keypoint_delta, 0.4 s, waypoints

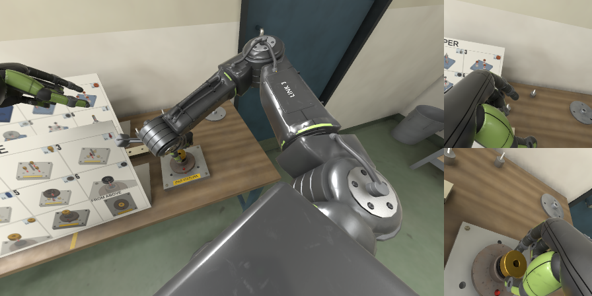R -150 427 320, 0 100 0, -4 0 100, 20, tips 13 22 124, 16 70 125, 7 45 63, -10 43 56, -22 42 51. L -325 185 304, 57 68 46, 63 0 -78, 40, tips 15 -9 124, 15 -85 125, 6 -43 74, -10 -40 66, -22 -39 60. Base. Head -39 51. Camera 1421, 0 78 63, 100 0 0

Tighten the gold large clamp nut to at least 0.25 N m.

R498500501520499495484500500t499494500i500506500m500499500r500500500l501499501 L499500500t500499500m500499499r500500500l501500499 B500500500 E501500
